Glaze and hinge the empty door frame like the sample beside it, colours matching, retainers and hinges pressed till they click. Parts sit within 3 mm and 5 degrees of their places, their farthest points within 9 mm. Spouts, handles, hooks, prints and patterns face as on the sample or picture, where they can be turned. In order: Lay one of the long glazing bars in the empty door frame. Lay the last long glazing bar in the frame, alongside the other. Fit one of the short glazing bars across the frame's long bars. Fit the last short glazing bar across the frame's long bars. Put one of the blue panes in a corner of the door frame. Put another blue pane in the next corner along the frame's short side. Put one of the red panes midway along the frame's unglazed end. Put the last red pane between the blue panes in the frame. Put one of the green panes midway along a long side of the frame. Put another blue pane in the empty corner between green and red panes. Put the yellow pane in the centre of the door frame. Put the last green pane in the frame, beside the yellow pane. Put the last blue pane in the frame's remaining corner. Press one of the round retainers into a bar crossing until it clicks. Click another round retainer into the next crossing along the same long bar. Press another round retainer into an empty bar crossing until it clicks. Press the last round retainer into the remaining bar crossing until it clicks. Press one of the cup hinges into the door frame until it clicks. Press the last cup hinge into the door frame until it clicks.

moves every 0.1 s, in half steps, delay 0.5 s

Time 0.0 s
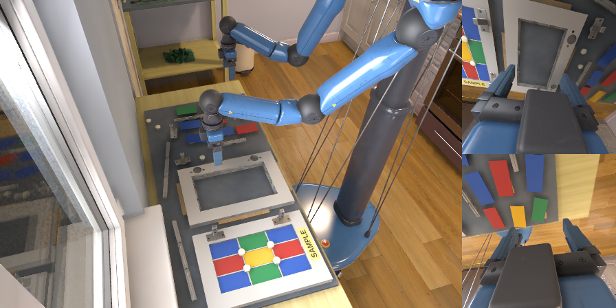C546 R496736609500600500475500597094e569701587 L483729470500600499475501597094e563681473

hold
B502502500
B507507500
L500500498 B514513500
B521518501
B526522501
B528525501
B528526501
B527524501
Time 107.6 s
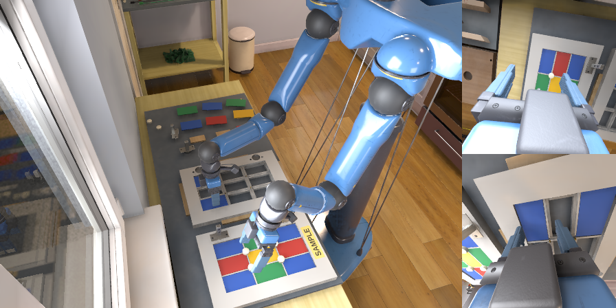C546 R480775459502600493473507596070e539720515 L511735374468592476472515595094e579732426

R499494629503504504500
R499492629501504506500
R497492629504506507500
R496492631504506507500
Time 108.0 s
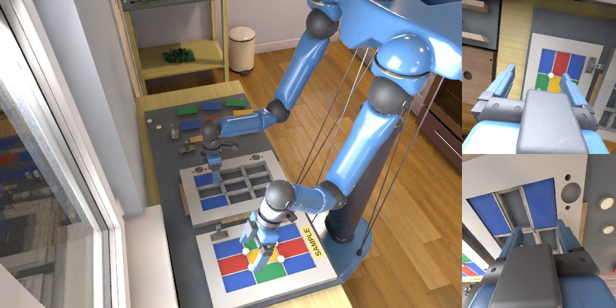C546 R480772482501600494475506597071e545729529 L511735374468592476472515595094e579732426

R497494629503506505500
R497494629505506505500
R497492629507506505500
R497492629507506503500
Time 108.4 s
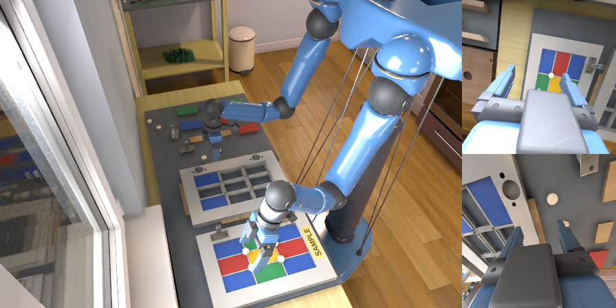C546 R480770513497600495479504598071e553735541 L511735374468592476472515595094e579732426

R498494631506504501500
R499496627504504499500
R500504604504504497500
R501514577503502493500
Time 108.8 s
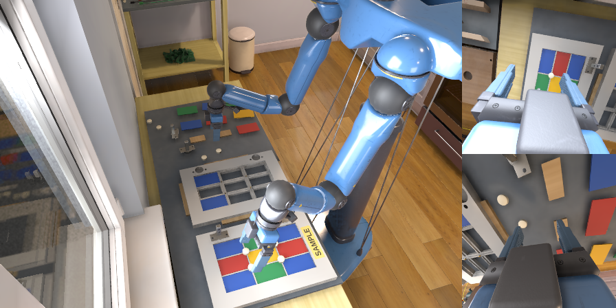C546 R479769538493600497482502598071e558737549 L511735374468592476472515595094e579732426

R500518543500500492500
R501514516500500492500
R501508504
hold
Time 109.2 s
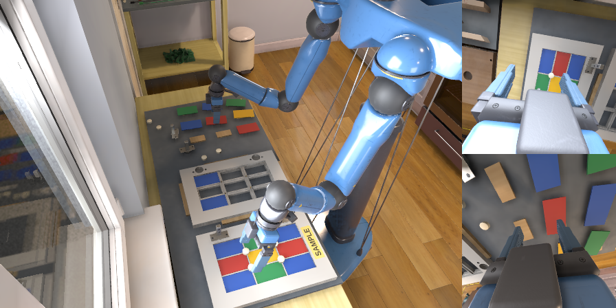C546 R479767566492600500486499599071e558737555 L511735374468592476472515595094e579732426

hold
hold
R500512500
R500526500500500498500
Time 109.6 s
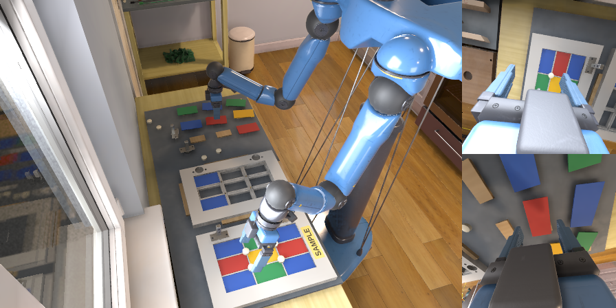C546 R479770577497600500487499599071e555736558 L511735374468592476472515595094e579732426

R500538500499502496500
R500542500
R500534500500500498500
R500520500
R500508500
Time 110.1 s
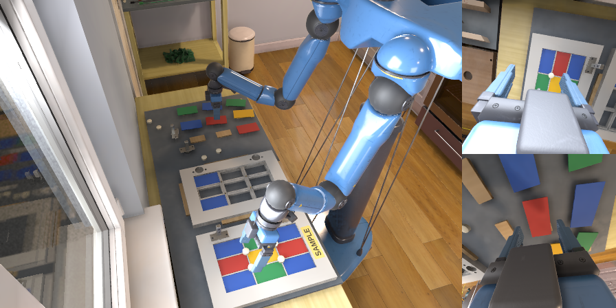C546 R479771577498600501487499599071e555736558 L511735374468592476472515595094e579732426

hold
hold
R500498500500500500460
R500500500500500500460
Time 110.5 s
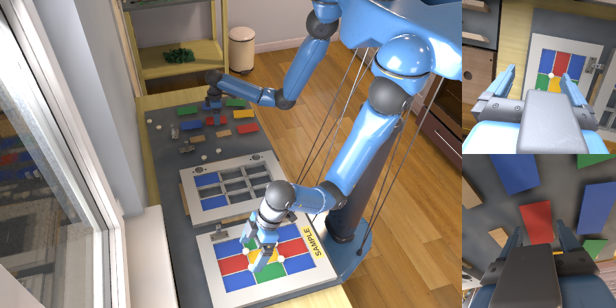C546 R480780577500600500487500599071e556736558 L511735374468592476472515595094e579732426

R500500500500500500460
hold
R500498500500500500460
R500498500500500500460
R500498500500500500490
R500500500500500500490
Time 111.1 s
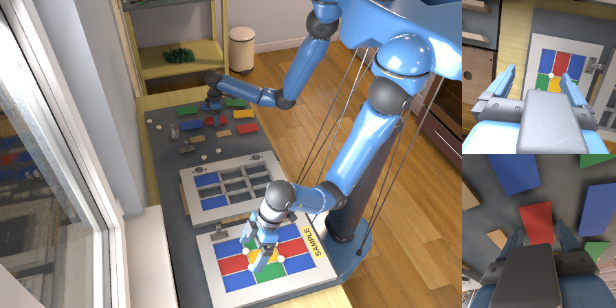C546 R479781577500600500487500599071e556736558 L511735374468592476472515595094e579732426

R500500500500500502490
hold
hold
hold
hold
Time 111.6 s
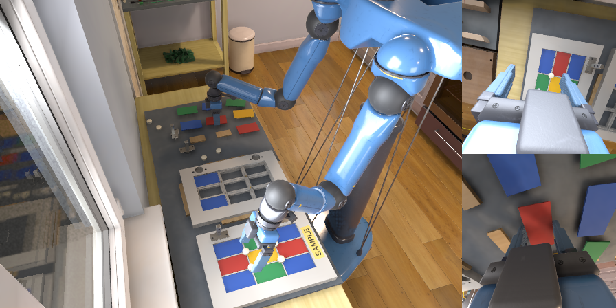C546 R479781577501600500487500599055e556736558 L511735374468592476472515595094e579732426

hold
R506482491
R515468473498500500500
R532470436498498500500
R550480404498496502500
R557486389498496502500
R558492384496496503500
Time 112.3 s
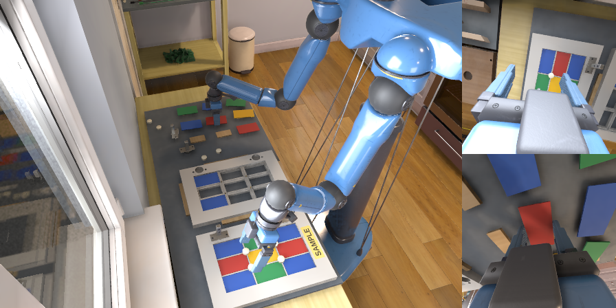C546 R479781577500600501487499599055e556736558 L511735374468592476472515595094e579732426

R558494384496494503500
R558494384496494501500
R558494384494494501500
R558494384494494501500
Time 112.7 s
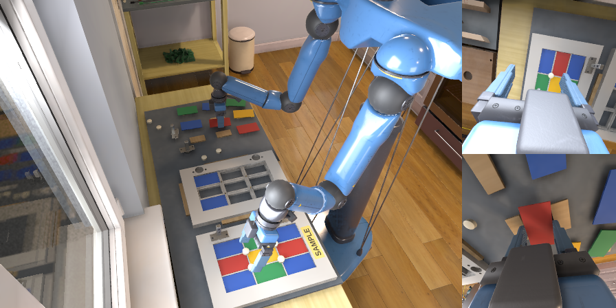C546 R486776564499600500486500599055e563738554 L511735374468592476472515595094e579732426

R558494384494494499500
R558494382496494499500
R558492382496494499500
R558492382496494499500
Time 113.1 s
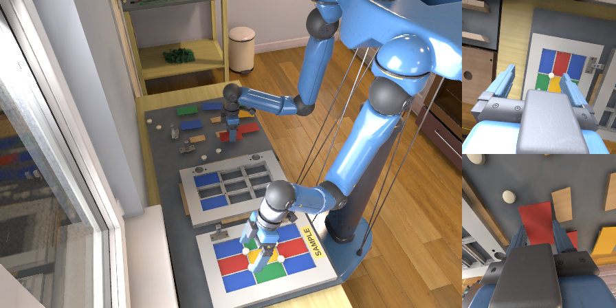C546 R497774542497600499482501598055e576739552 L511735374468592476472515595094e579732426

R558496384498494498500
R554502393498496498500
R539514421498498498500
R523522454500498498500
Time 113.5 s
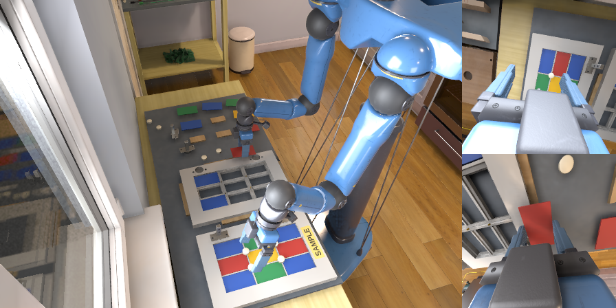C546 R512773513496600496477503597055e580739552 L511735374468592476472515595094e579732426

R509516482
R501506494
hold
hold
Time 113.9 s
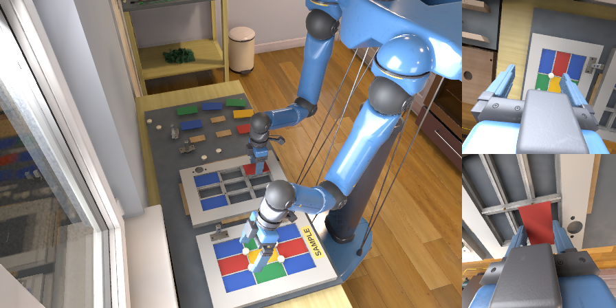C546 R524772489497600494474505596055e576739548 L511735374468592476472515595094e579732426

R500506500
R500514500
R500514502498500500500
R500510502
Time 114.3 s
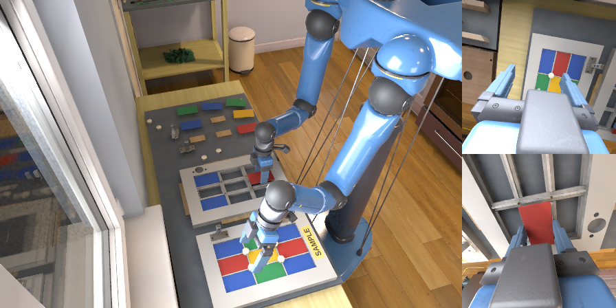C546 R527776482498600494473505596055e576739547 L511735374468592476472515595094e579732426

R503504504
R503500505502500500500
R503502504510500498500
R502504502516500497500
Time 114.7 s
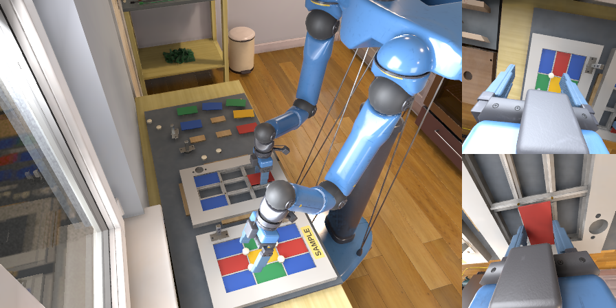C546 R527777482498600494473505596055e576739547 L511735374468592476472515595094e579732426

R502502500512500498500
hold
hold
hold
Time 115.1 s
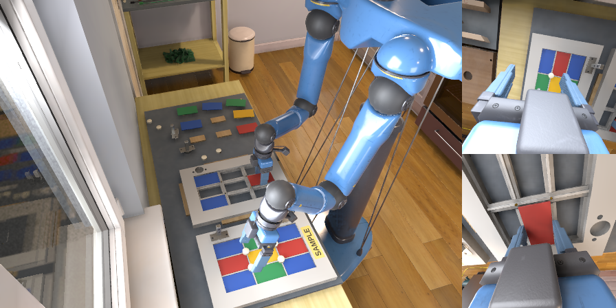C546 R527779483498600494473505596055e577739548 L511735374468592476472515595094e579732426

hold
R500500502500500498510
R500500500500500498506
hold
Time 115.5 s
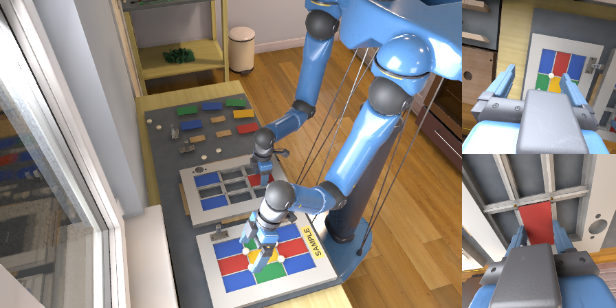C546 R528779483499600502473498596055e574739545 L511735374468592476472515595094e579732426

hold
hold
hold
hold
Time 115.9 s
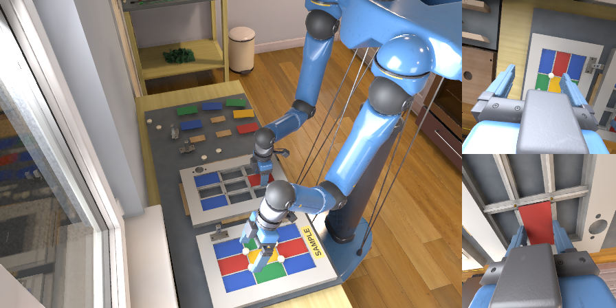C546 R528779483500600501472499596055e574739545 L511735374468592476472515595094e579732426

hold
R498484511498500502500
R496468529495500505510
R491468567495500507500
R486474601495500507500
R483482620497500507500
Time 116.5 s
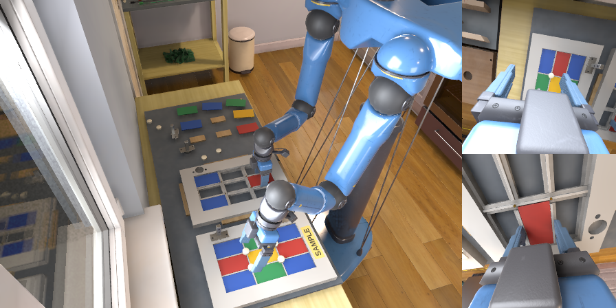C546 R528779483500600501473499596061e574739545 L511735374468592476472515595094e579732426

R482486626501500506500
R482488624
R482488624505502503500
R481488626505502505500
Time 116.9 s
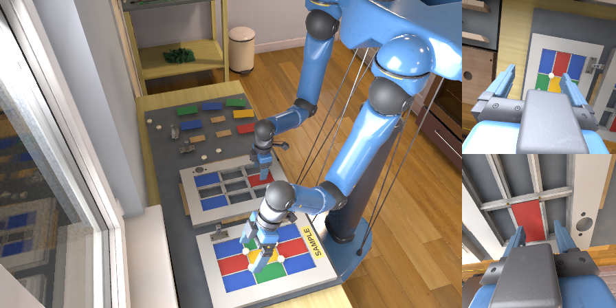C546 R526774490497600499472500596061e578739550 L511735374468592476472515595094e579732426

R481488628505500503500
R482488626505500503500
R484490624
R486502603504500499500
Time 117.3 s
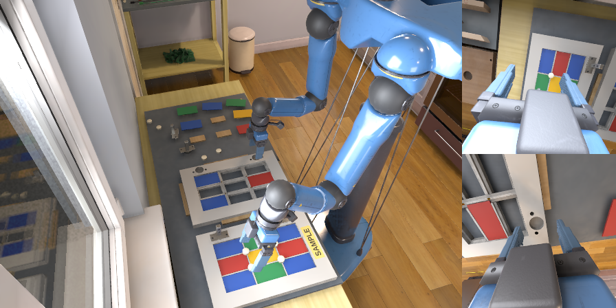C546 R523771517493600497472501596071e590739559 L511735374468592476472515595094e579732426

R489512576503500495500
R495516544503500495500
R500516518503500495500
hold
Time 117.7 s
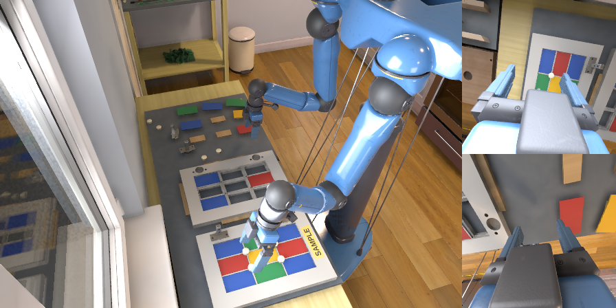C546 R519768544491600499473498596071e598738555 L511735374468592476472515595094e579732426

hold
hold
R498500500
hold
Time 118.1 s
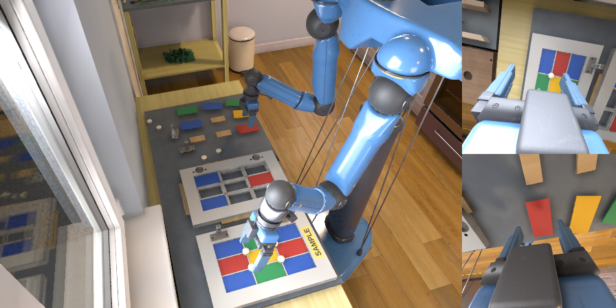C546 R517770561493600500473498596071e595738550 L511735374468592476472515595094e579732426

hold
hold
R500512500500502498500
R500526500499502494500
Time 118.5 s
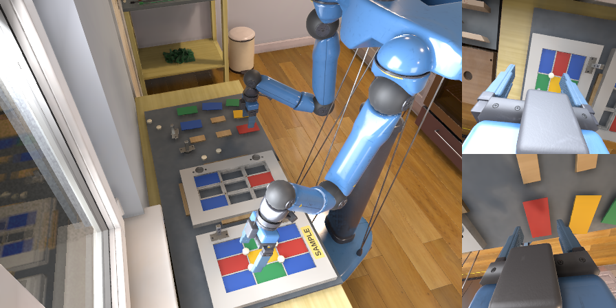C546 R517771562494600501473497596071e595738550 L511735374468592476472515595094e579732426

R500538500498500492500
R500542500498500492500
R500534500
R500522500
hold
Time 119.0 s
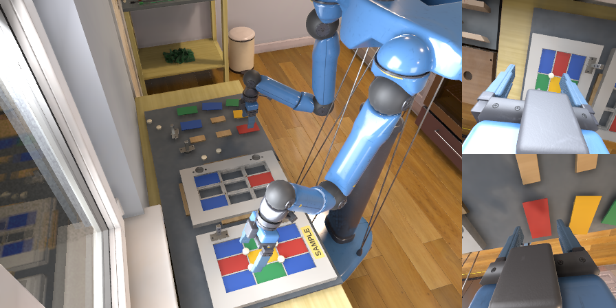C546 R517772562495600501473498596071e595738550 L511735374468592476472515595094e579732426

hold
hold
R500500500500500500460
R500500500500500500460
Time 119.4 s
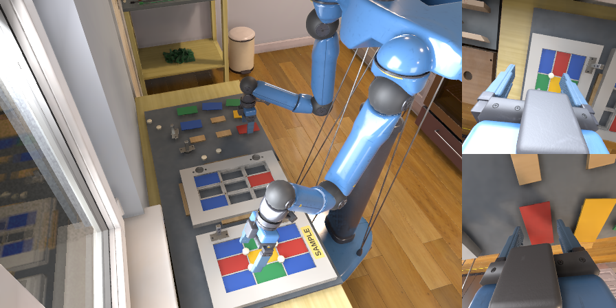C546 R516780562500600500474500596071e594738550 L511735374468592476472515595094e579732426

R500500500500500500460
hold
R500500500500500500460
R500498500500500500490
R500498500500500500490
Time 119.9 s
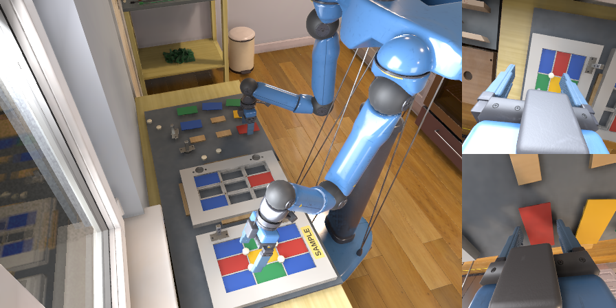C546 R516781562500600500474500596071e594738550 L511735374468592476472515595094e579732426

R500500500500500500490
hold
hold
hold
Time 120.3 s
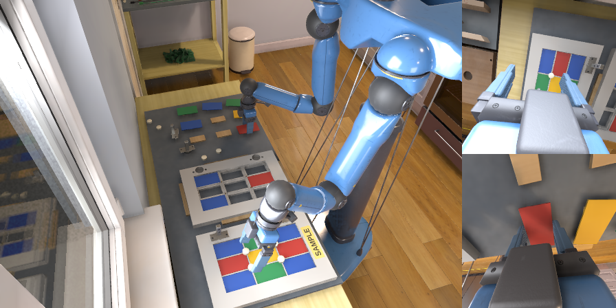C546 R516781562500600500474500596054e594738550 L511735374468592476472515595094e579732426

hold
R496482491
R489468474
R472472440498500502500
R459480406499500504500
R451486389496500503500
R450492384
R450494382496500499500
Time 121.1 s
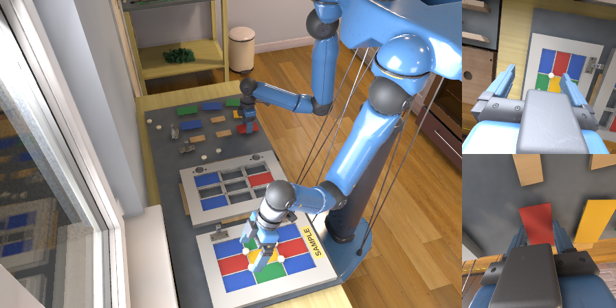C546 R516779560500600500474500596054e594738550 L511735374468592476472515595094e579732426

R450494384494500499500
R450492384
R450492384496500499500
R450492384497498495500
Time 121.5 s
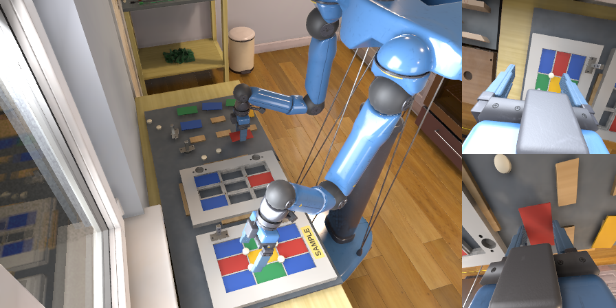C546 R507775540498600499474500597054e585739553 L511735374468592476472515595094e579732426

R452494385498498492500
R450494386499500494500
R450492386499500496500
R451494387
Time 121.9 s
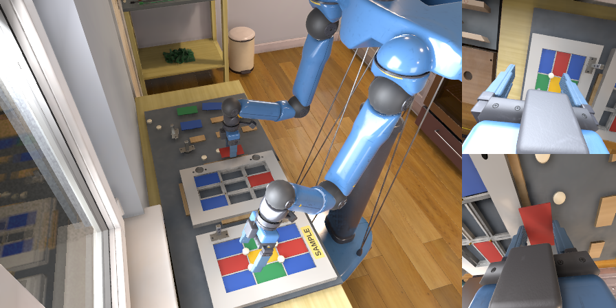C546 R496774514499600497474502596054e569739548 L511735374468592476472515595094e579732426

R454500393498500498500
R466512423
R481522457
R493518483
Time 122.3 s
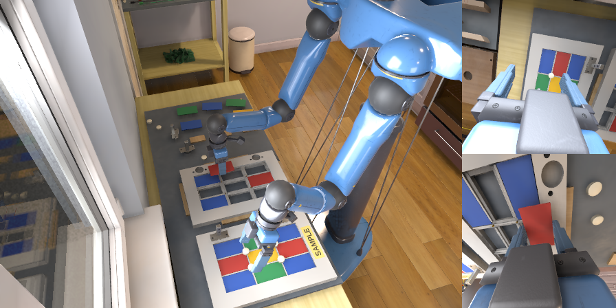C546 R485773489504600497473504596054e551733535 L511735374468592476472515595094e579732426

hold
hold
hold
R498508502
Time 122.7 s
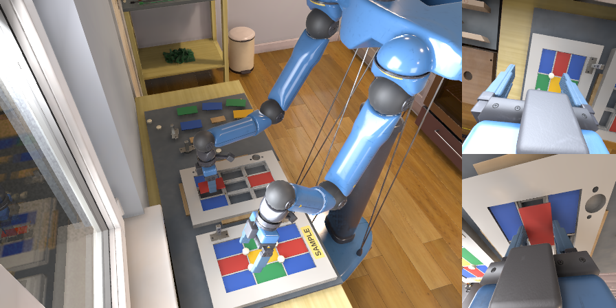C546 R477774469505600497473505596054e538723521 L511735374468592476472515595094e579732426

R498516502498500500500
R500516500
R500510500
R498502502
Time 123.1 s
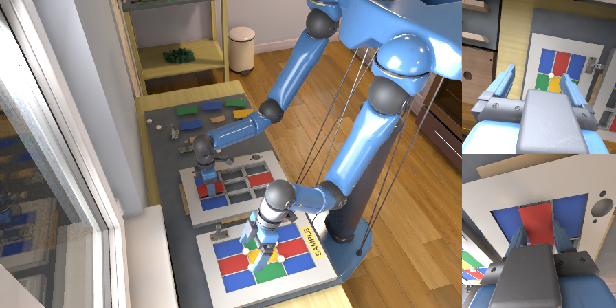C546 R477776468505600496473505596054e537722519 L511735374468592476472515595094e579732426

R495502505502500502500
R495504503507500507500
R496506503512500510500
hold
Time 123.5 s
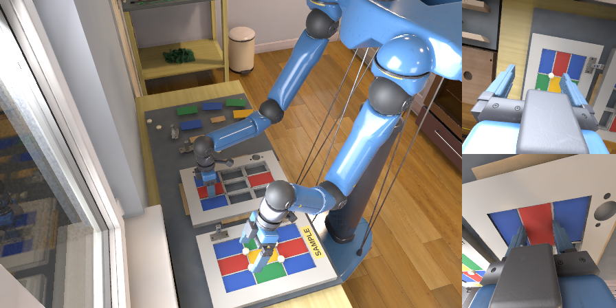C546 R476779468505600495473506596054e537722520 L511735374468592476472515595094e579732426

R498502502503500504500
hold
hold
R500500500500500500500
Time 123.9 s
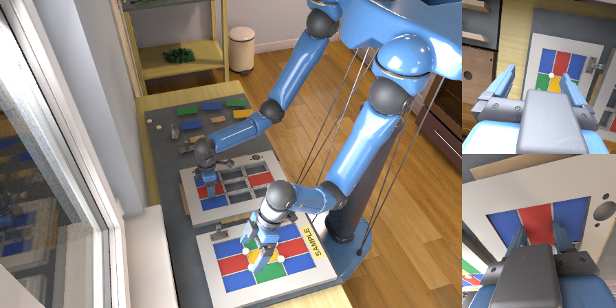C546 R476779468502600499473502596054e538722519 L511735374468592476472515595094e579732426

hold
hold
hold
R498500500500500500510
R498500502500500500506
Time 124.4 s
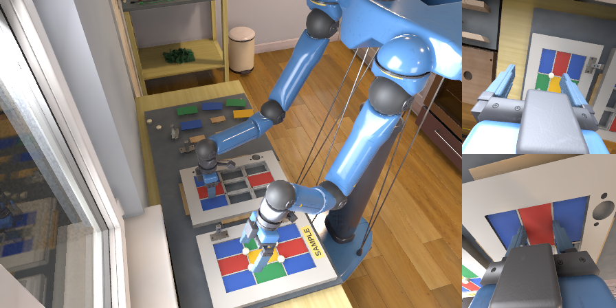C546 R476779468500600501473499596054e538722518 L511735374468592476472515595094e579732426

L500500500
R498502500502500502500
hold
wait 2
R496486511
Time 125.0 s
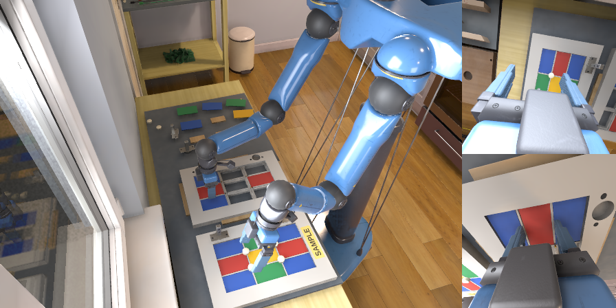C546 R476779469500600500473500596063e538722519 L511735374468592476472515595094e579732426

R493472528500500500510
R484472562
R477478597500502500500
R472486616
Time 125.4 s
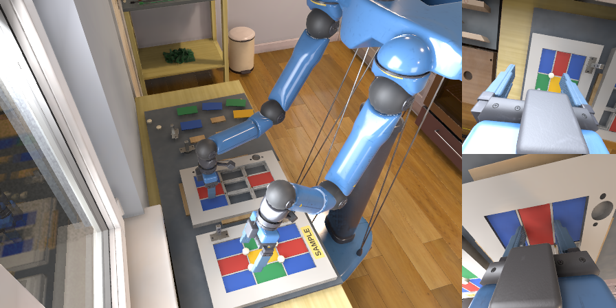C546 R476779469499600501473499596060e538722518 L511735374468592476472515595094e579732426

R469490618
R469492618500502500500
R471492618
R470492616500502500500
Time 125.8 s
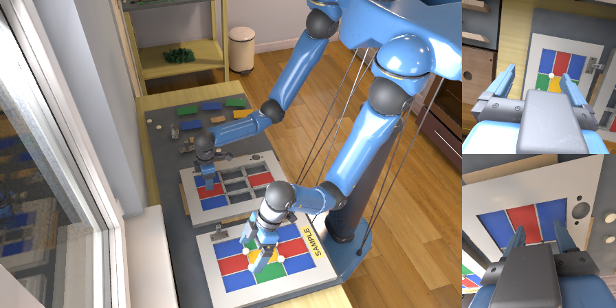C546 R473775478499600501473499596066e539724522 L511735374468592476472515595094e579732426

R470492616
R469492618502502500500
R469492618
R468492617500502500500
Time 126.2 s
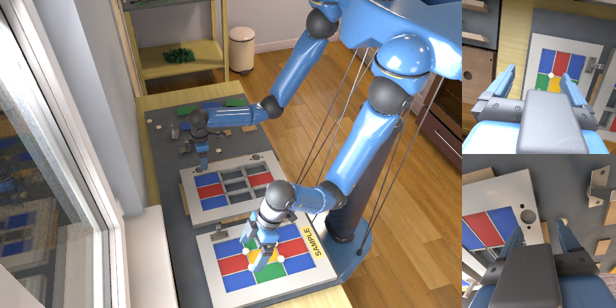C546 R466772505499600500474499597070e539728534 L511735374468592476472515595094e579732426

R470492616500502500500
R471492618500502500500
R469492618500502500500
R469492618
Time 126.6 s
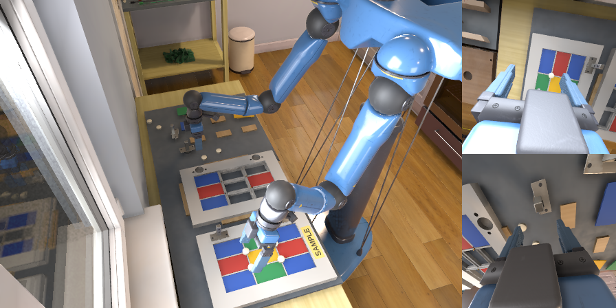C546 R460771531500600500476500597070e538728543 L511735374468592476472515595094e579732426

R470492616502502500500
R468492617
R470494614500502502500
R476502595500502502500
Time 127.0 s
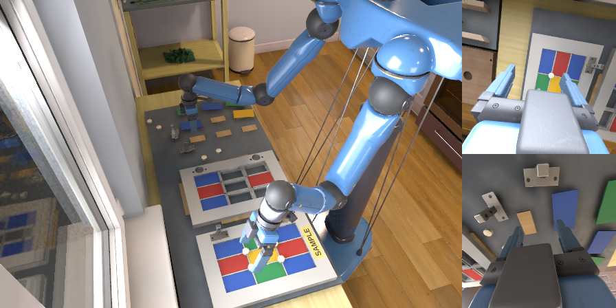C546 R453769557500600499477501597070e532726553 L511735374468592476472515595094e579732426

R484512571
R491516538
R496514513
R498508500
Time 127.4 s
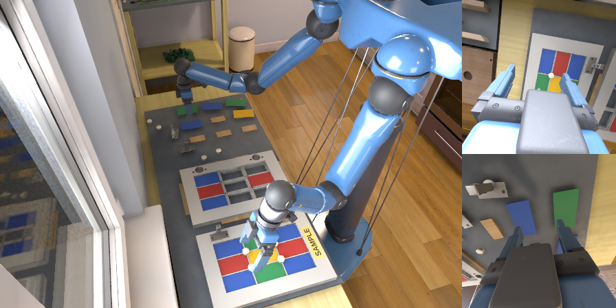C546 R446768583500600500478500598070e524720564 L511735374468592476472515595094e579732426

hold
hold
hold
R500512500
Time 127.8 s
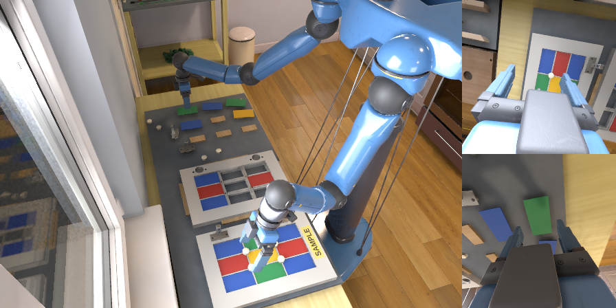C546 R443770596500600499479501598070e519713572 L511735374468592476472515595094e579732426

R500526500500502500500
R500536500
R500540500
R500534500
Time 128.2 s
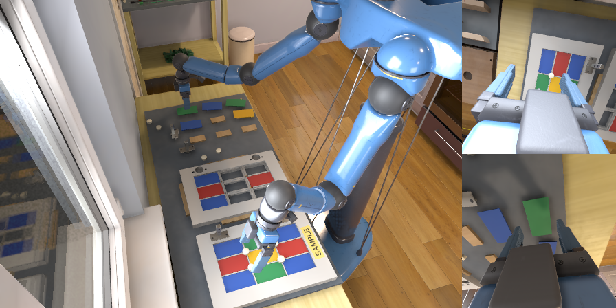C546 R443771596500600500479500598070e519713572 L511735374468592476472515595094e579732426

R500520500
R502508500
R502502500
hold
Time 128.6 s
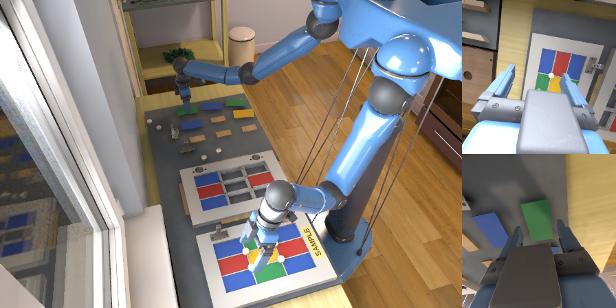C546 R443777596500600500480500598070e519713572 L511735374468592476472515595094e579732426

R500500500500500500460
R500500500500500500460
R500498500500500500460
hold
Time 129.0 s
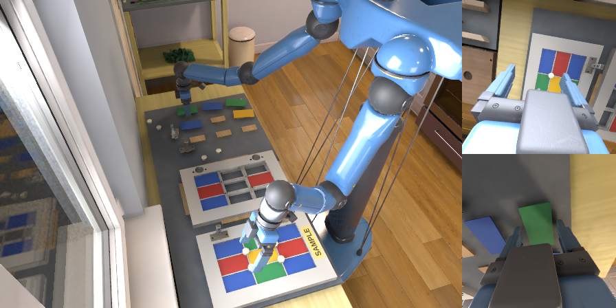C546 R443781596500600500480500598070e518713572 L511735374468592476472515595094e579732426

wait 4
R500500500500500500460
R500500500500500500490
R500500500500500500490
R500500500500500500490
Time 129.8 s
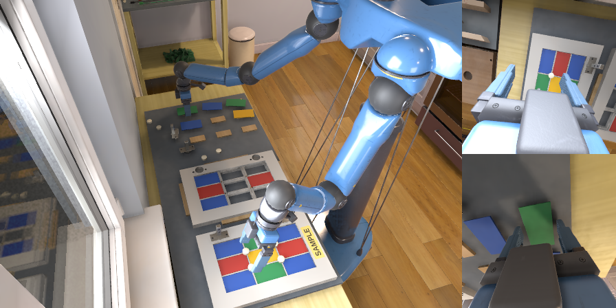C546 R443781596500600500480500598063e518713572 L511735374468592476472515595094e579732426

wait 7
R502502500
hold
hold
R500498500 L500496500
R500486500e498484500 L500484500e500484500
R500474500e498470500 L500474500e500472502
R500472500e498470500 L502474500e500472502
R502486500 L502488502
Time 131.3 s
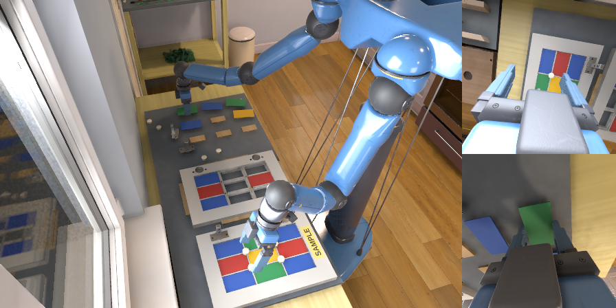C546 R443781596500600500480500598054e518713572 L511735374468592476472515595094e579732426

hold
L500500500
hold
hold
